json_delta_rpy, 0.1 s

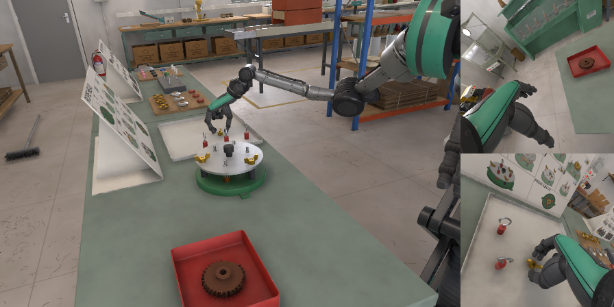R 272 -771 26, 1 0 -100, 66 -75 1, 28, tips 15 25 124, 24 68 125, 6 68 125, -10 40 66, -21 39 60. L 461 1 264, 0 0 -100, -100 0 0, 96, tips 15 12 123, 21 -106 124, 4 -106 125, -13 -107 122, -28 -104 102. Camera 891 87 468, -54 -71 -46, -77 63 -6

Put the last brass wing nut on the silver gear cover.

{"right": {"position": {"x": 0.2, "y": -0.1, "z": -2.1}}}
